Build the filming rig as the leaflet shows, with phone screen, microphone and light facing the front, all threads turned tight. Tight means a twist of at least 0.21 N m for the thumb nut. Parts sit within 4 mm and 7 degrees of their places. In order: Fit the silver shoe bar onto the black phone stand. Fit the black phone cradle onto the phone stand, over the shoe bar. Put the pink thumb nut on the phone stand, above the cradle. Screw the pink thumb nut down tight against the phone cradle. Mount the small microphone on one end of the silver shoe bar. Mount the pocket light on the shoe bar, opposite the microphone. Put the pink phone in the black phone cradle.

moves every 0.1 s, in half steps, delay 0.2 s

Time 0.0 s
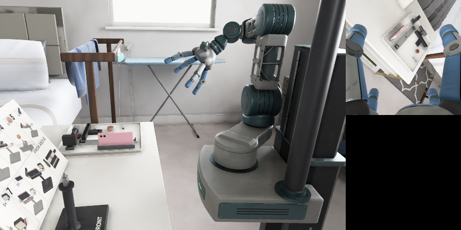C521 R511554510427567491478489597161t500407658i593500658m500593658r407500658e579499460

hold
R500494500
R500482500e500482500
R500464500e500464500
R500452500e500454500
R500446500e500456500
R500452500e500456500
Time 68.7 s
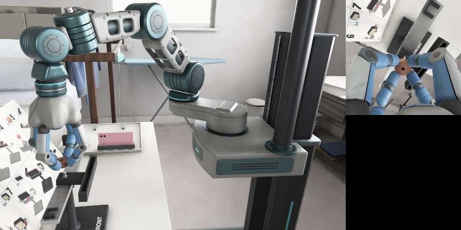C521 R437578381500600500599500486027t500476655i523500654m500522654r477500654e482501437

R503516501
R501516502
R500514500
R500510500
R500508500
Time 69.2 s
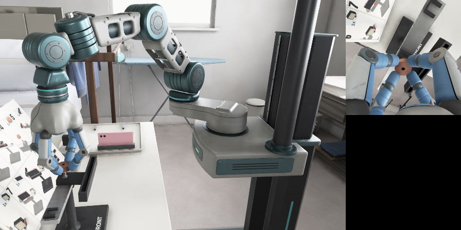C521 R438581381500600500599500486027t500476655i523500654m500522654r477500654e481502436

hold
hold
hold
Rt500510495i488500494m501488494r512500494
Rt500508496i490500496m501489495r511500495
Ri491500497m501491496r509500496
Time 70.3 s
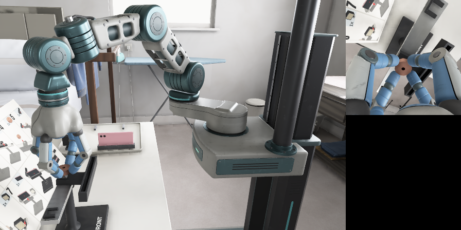C521 R438583381500600500599500486027t500476655i524500655m500523655r477500655e481502436

R500506500
R500504500499502498500
R500504500499516498500
R500504500500534500500m501493497r506500497
R502504499502566499500
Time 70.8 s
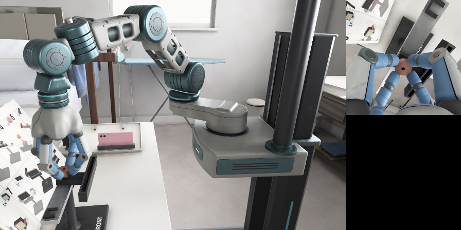C521 R437584381500600500599500485027t500476655i524500655m500522655r477500655e481503436

R502504499502596499500e498506497
R500504500500612500500
R500504500500614500500m501493496
R502504499499614498500m501493496
R502504499499614498500m501493497
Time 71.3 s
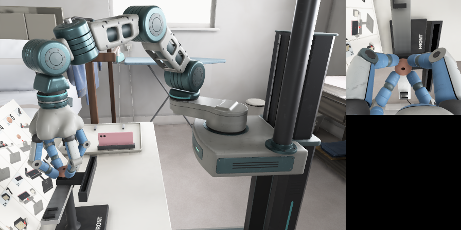C521 R437584381500600500563500423027t500476655i523500654m500522655r477500654e481502436

R502504499500614500500m501493497
R502504499502614499500e501502497
R502502499502614499500
R502502499499614498500
R502504499499614498500
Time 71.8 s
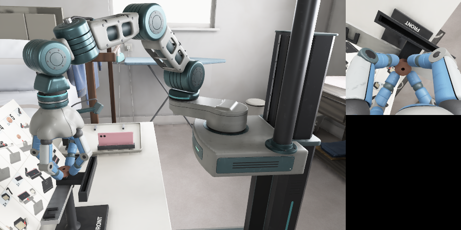C521 R437584381500600500468500405028t500476655i523500654m500523654r477500654e481502436

R502504499500612500500e499504498
R502502499500612500500
R502502499500612500500
R502504499500614500500
R502502499500614500500
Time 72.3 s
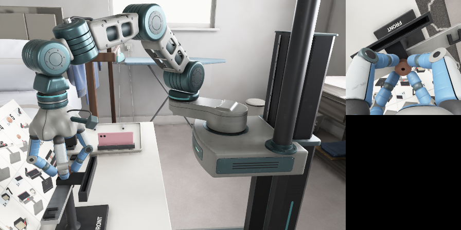C521 R437584381500600500403500477028t500476655i523500654m500523655r477500654e481501436

R503502498500612500500
R503502498499612498500e498504501
R502502499500612500500
R502502499500612500500
R501502497500612500500
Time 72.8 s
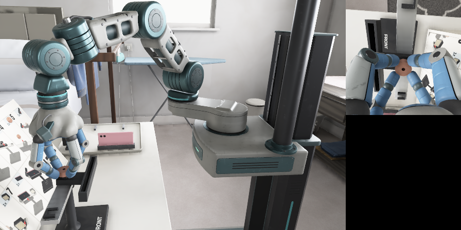C521 R437584381500600500422500563028t500477655i523500654m500523655r477500654e481501435

R502502499500614500500
R502502499500614500500
R501502497500606500500e500504500
R501502497500568500500
hold
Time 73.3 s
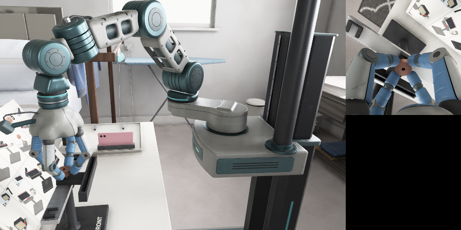C521 R437584381500600500522500598027t500477655i524500654m500523655r477500654e481500435

R501502497500504500500
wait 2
Rt500503499i497500499m500496499r503500499
Rt500499500i500500501m500501500r499500500
R502502499500496500500t500501500i499500500m500499500r501500500
R502502499500494500500t500501500i499500500m500499500r501500500
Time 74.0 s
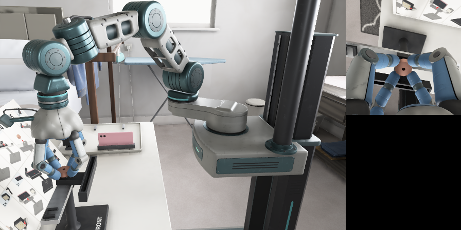C521 R437584381500600500542500591029t500476655i524500655m500524655r476500654e481500435

R500502500500486500500r501500500
R500502500500474500500i498500499
R500502500500440500500m500498499
R500502500500406500500
R500500500500390500500t500501499i497500498
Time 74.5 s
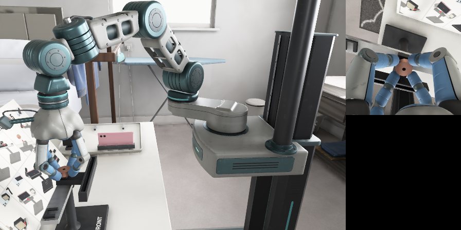C521 R438584381500600500528500596030t500476656i525500655m500525655r476500655e481500435

R500500500500388500500m500497499r501500500
R500500500500386500500e498510501
R499500498500386500500i497500499
R500498500500386500500
R501498497500386500500r502500499
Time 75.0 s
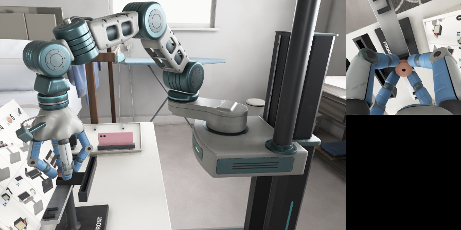C521 R437584381500600500436500577028t500477655i524500654m500524655r477500655e481501435

R501500497500386500500m500497498
R500500500500386500500
R502500499500386500500e501504502
R502500499500386500500t500501501m500496499r503500499
R500500500500386500500
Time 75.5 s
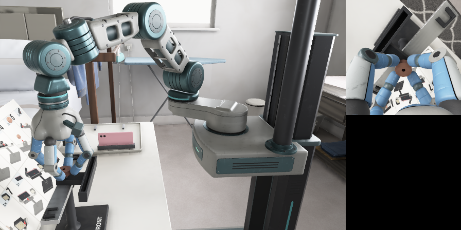C521 R437584381500600500401500486028t500477655i523500654m500524655r477500655e481501435

R501500497500388500500
R501500497500388500500r504500499e501506502
R502500499500386500500t500501499r504500498
R502500499500386500500t500501499
R502500499500386500500r504500498
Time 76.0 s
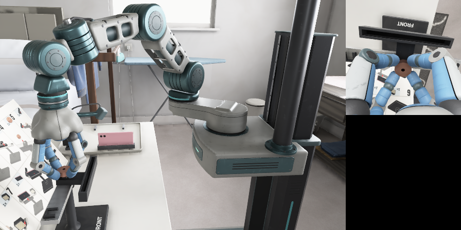C521 R437584381500600500469500405027t500477656i523500654m500523655r477500655e481502436

R502500499500386500500t500501499i499500500m500497498r505500498
R502500499500386500500e501506502
R502500499501386502500
R502500499501386502500r505500498
R502500499500386500500t500502499
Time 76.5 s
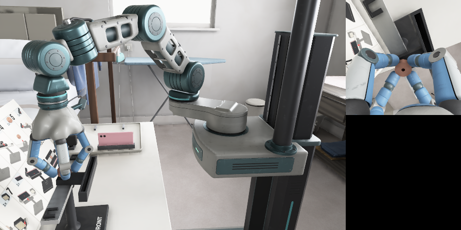C521 R437584381501600500556500417027t500476655i523500655m500523654r477500654e481502436

R502500499500386500500e501504502
R502500499500386500500
R502500499500386500500r505500498
R502500499500386500500
R502500499498394501500i498500499m500498500e503504505
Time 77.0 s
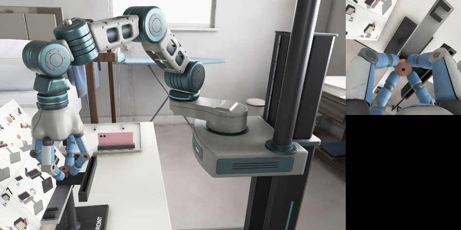C521 R437584381500600500599499515027t500476655i524500655m500522654r478500654e481503436

R500500500498432501500
R500500500500474500500t500503499r504500498
hold
R500500500
Ri497500499
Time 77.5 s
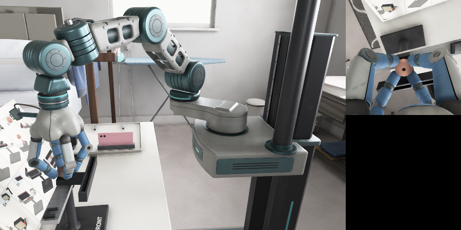C521 R438584381500600500579500561027t500477655i524500655m500523655r479500654e481504436

Rt500498501i500500501m500500501r499500501
Rt500502500i495500499m500495499r504500500
R500500500500502500500t500505498i490500496m500490496r509500497
hold
R500500500500510500500t500506498i489500496m500490496r510500496
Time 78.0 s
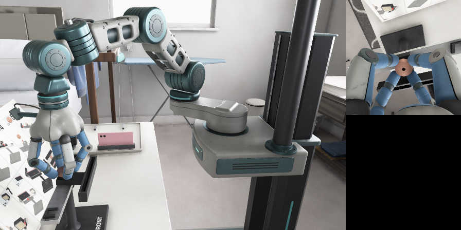C521 R438584381500600500579500561026t500477656i524500655m500522655r479500655e481504436

R500500500500522500500
R500500500500548500500i490500496
R500500500500580500500
R500500500500602500500
R500500500500610500500
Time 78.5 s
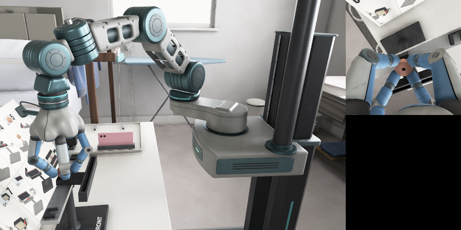C521 R438584381500600500595500531025t500477656i523500655m500521655r479500655e481503436

R500500500500612500500e500502500
R500500500500614500500
R501500502500614500500
R503500501499612498500
R503500501499612498500
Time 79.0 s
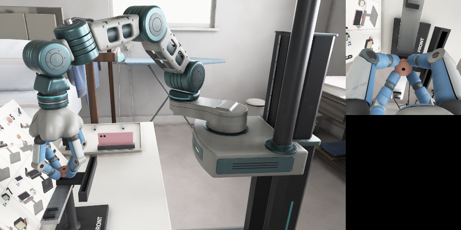C521 R437584381500600500577500436025t500477656i523500655m500521655r479500655e481503436

R503500501500612500500e498506497
R503500501502612499500
R503500501499612498500
R502500499499612498500
R503500498500612500500i491499496r510499495
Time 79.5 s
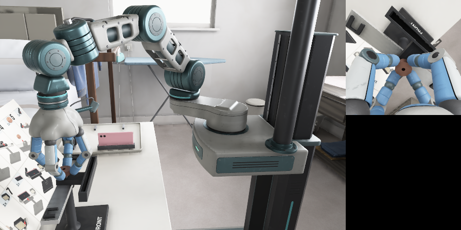C521 R437584381500600500497500400025t500477656i523500655m500521655r479500655e481503436

R503500498500612500500
R503500498500612500500e503502501
R503500498499612498500
R503500498499612498500
R502500496500612500500
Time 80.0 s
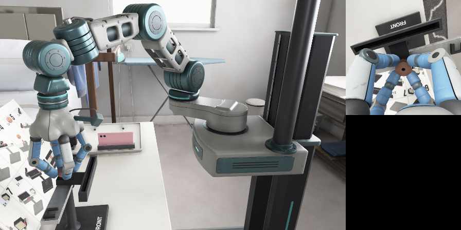C521 R437584381500600500414500449025t500477656i523500655m500522655r479500655e481502436

R502500496500612500500i491499496m499491496r511499495
R502500496500612500500
R502500496498612501500e500504500
R502500496498612501500
R502500496498612501500
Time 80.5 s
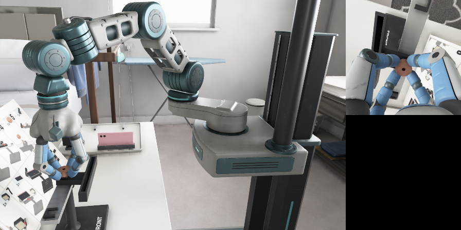C521 R437584381500600501416500555025t500478656i523500655m500522655r479500655e481501435

R501500497499612498500i491499496m499490496r510499495
R501500497500612500500i490499496m499490496r510499495
R501500497500614500500i490499496m499490496r511499495
R501500497500614500500i491499496m499490496r510499495
R499500498500588500500i490499496m499490496r510499495
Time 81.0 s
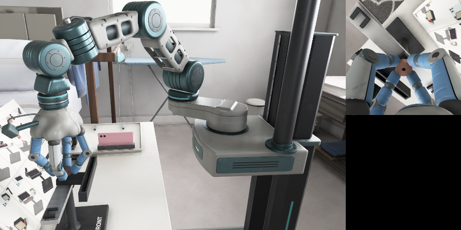C521 R438584381500600500502499600025t500478656i523500656m500522656r479500655e481500435

R499500498500544500500i490499496m499490496r510499495e501504502
Ri490499496m499491496r510499495
R499500498498502501500i490499496m499490496r510499495
Ri490499496m499490496r510499495
Ri490499496m499490495r510499495
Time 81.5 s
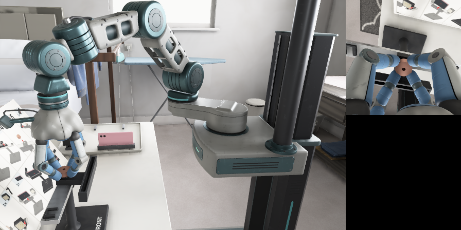C521 R438584381500600500541500591025t500478656i523500656m500522656r479500655e481500435

Rt500504498i493499497m499493496r508499496
R499500498500498500500t500501499i498500499m500498499r503500499
Rt500499500i501500500m500501500r499500500
R499500498500498500500t500498500i502500500m500502500r498500500
R499500498500496500500
R500500500500488500500
R500500500500474500500
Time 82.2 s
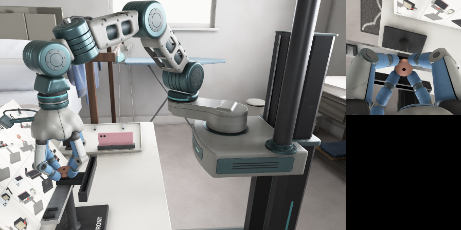C521 R437584381500600500540500592030t500476656i525500656m500524656r477500655e481500435

R500500500500440500500
R500500500500408500500
R500500500500390500500m500499500
R500500500500386500500e498510501
R500500500500386500500i499500500
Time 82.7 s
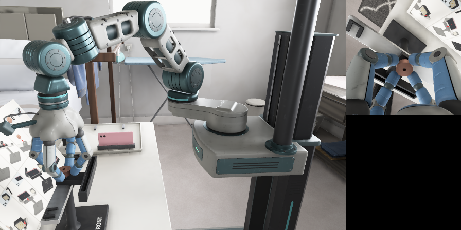C521 R438584381500600500491500600031t500475656i526500656m500526656r477500655e481500435

R499500503500386500500
R500500500500386500500m500498499
R499500498500388500500
R499500498500388500500m500497499
R500500500500386500500e501506502
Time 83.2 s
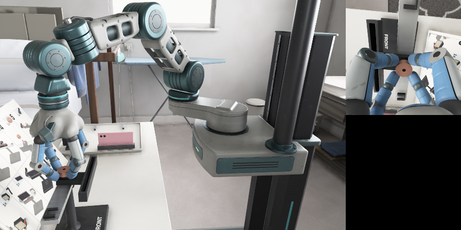C521 R438584381500600500410500544031t500475656i525500656m500525656r476500655e481501435

R500500500500386500500
R500498500500386500500
R499498498500386500500
R501500497500386500500r502500499
R502500499500388500500e498510501
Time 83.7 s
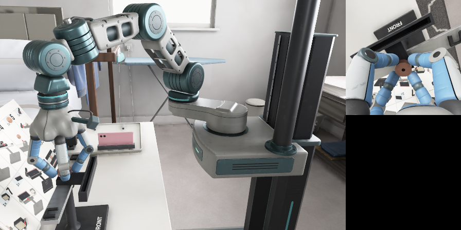C521 R437584381500600500415500447030t500475656i525500656m500524656r476500656e481501436

R502500499500388500500
R502500499500386500500r503500499
R502502499500386500500
R500500500500386500500m500499500r503500499
R501500502500386500500m500501500
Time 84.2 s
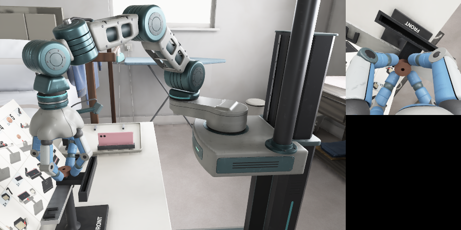C521 R437584381501600500500500400030t500475656i525500656m500523656r476500655e481502436

R502500499501386502500
R502500499501388502500m500501500e506506501
R502500499500388500500
R500500500500386500500
R500500500500386500500r503500499
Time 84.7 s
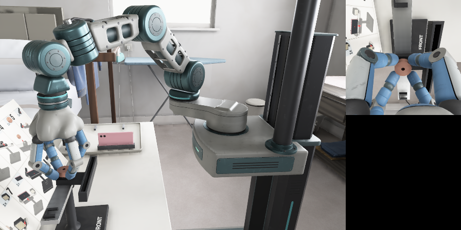C521 R437584381500600500585500447031t500475656i525500656m500524656r477500655e481503436

R501500502498386501500t500501500
R500498500498388501500r501500500e503504505
R500498500500394500500r499500500
R500500500500432500500
R500500500500472500500
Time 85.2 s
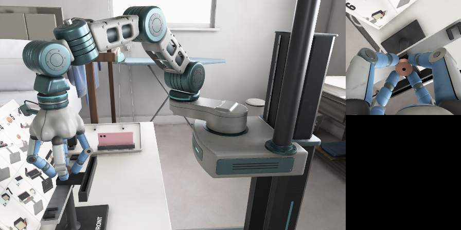C521 R438584381500600500586500552030t500475656i526500656m500524656r478500655e481504436

Ri498500499
hold
hold
R500500500500502500500t500497501i503500501m500499501r499500502
Rr495500502
R500500500500502500500r495500502
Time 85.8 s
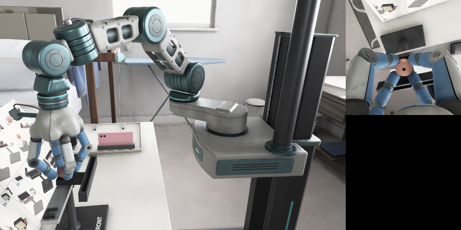C521 R438584381500600500579500562031t500475656i526500656m500525656r477500655e481504436

R500500500500506500500t500498501m500497501
R500500500500516500500
R500500500500532500500t500499500i499500500m500500499r501500500
R500500500500564500500t500504498i494500498m500495497r507500498
R500500500500594500500t500508496i488500495m500489494r512500495
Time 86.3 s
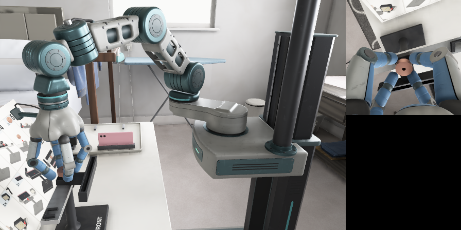C521 R438584381501600500582499557033t500472657i529500657m500523658r472500657e481503436

R498500501500608500500t500510496i486500494m500486494r514500494e499504503
R499498498500612500500
R500498500500614500500
R500498500500614500500
R500498500500612500500t500505498
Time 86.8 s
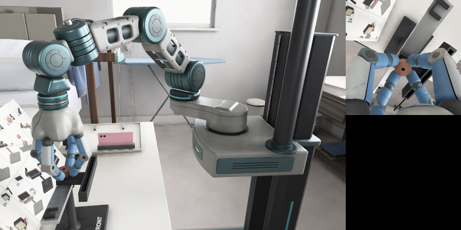C521 R438585381500600500598500482025t500476655i523500655m500521656r479500655e481503436

R500498500500612500500
R501498502500612500500e499504498
R501498502500614500500
R501498502500614500500
R503498501501612497500
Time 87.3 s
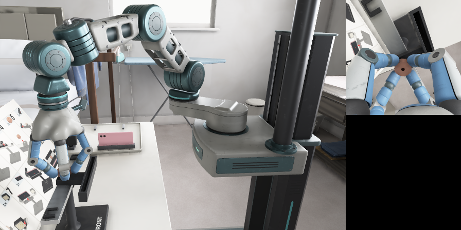C521 R437585381500600500527500404025t500476655i523500655m500520656r479500655e481503436

R503498501499612498500
R503498501500612500500
R504498500500612500500e502498499
R504498500499612498500
R504496500499612498500
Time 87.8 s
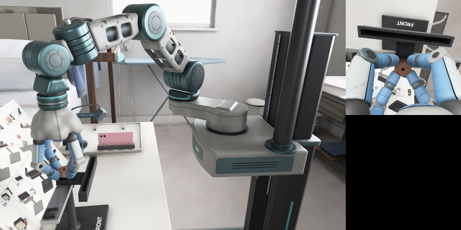C521 R437585381500600500433500426025t500476655i523500655m500520656r479500655e481502436

R504498500500612500500e502498499
R503498498500612500500i491500496
R503496498499612498500m500488494
R503498498499612498500
R505498497500612500500e502500499
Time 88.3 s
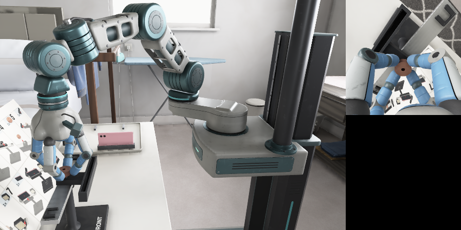C521 R437585381500600500400500508025t500477655i523500655m500521656r479500655e481501436

R504496495500612500500
R502496496500612500500
R502498496500612500500
R502496496498612501500
R501496494498612501500i491501496e501502502
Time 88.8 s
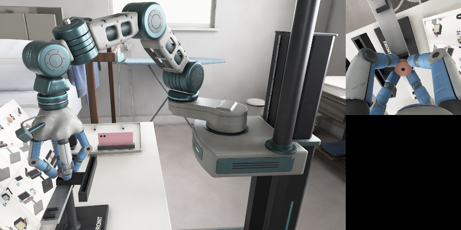C521 R437585381501600501462499593025t500477655i523500655m500521656r479500655e481500435

R501496494500606500500i491501496
R500496496500568500500i491501496m500487493
R500496496498526501500i491501496
Ri491501496
Rr508501497
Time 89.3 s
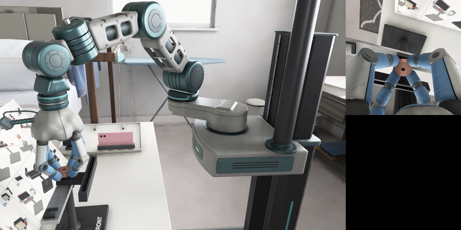C521 R438585381501600501541499591025t500477655i523500655m500521656r479500655e481500435

Rm500487494r508501497
Rt500502499i495500498m500493497r504500498
Rt500499500i499500500m500499500r500500499
Ri501500500m500501500r499500500
R500498496500496500500
R501498497500490500500
R499500498500482500500t500501500
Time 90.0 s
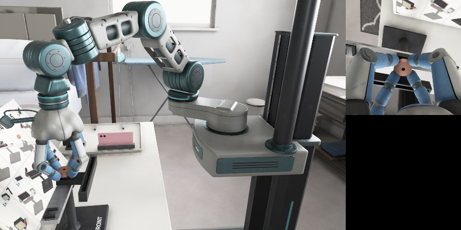C521 R438584381500600500541500591028t500475655i524500656m500522657r477500655e481500435

R500500500500458500500
R500500500500422500500
R500500500500398500500m500497498
R500498500500388500500i499500499
R499500498500386500500m500496498e501506502
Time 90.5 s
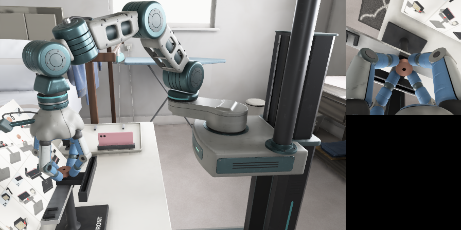C521 R438584381500600500501500600029t500476655i525500656m500524657r477500655e481500435

R499500498498386501500i498500499
R500500500498386501500
R502500499500386500500i499500500m500495498
R501500497500386500500r501500499
R501500497500386500500e501506502
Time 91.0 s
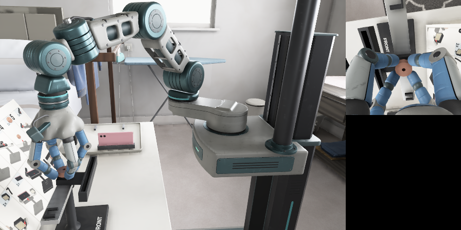C521 R437584381500600500416500554028t500476655i524500655m500524656r477500655e481501436

R501500497500386500500m500494498
R502500499500386500500
R502500499500386500500
R502498499500386500500r502500499e498508501
R502500499501386502500
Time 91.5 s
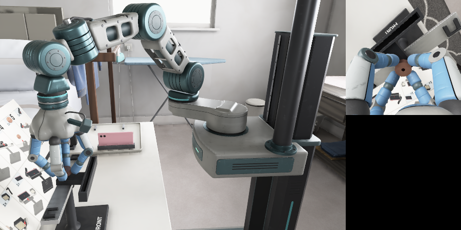C521 R437584381500600500406500466028t500476655i524500655m500523656r476500655e481501436

R502500499501386502500
R502500499500386500500m500495498r503500499
R502500499502386499500
R503500501500386500500m500495498
R503500501500388500500e501506502
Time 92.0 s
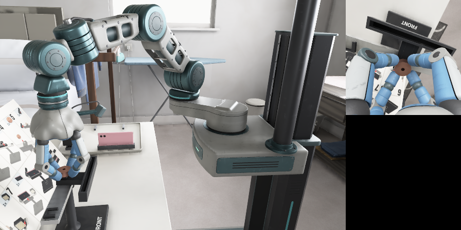C521 R437584381500600500490500401027t500476655i524500655m500522656r477500655e481502436

R501500502500388500500t500502499
R500500500500386500500r503500499
R500500500500386500500
R500500500500386500500m500496498r503500499
R500500500498386501500t500502499e502504503
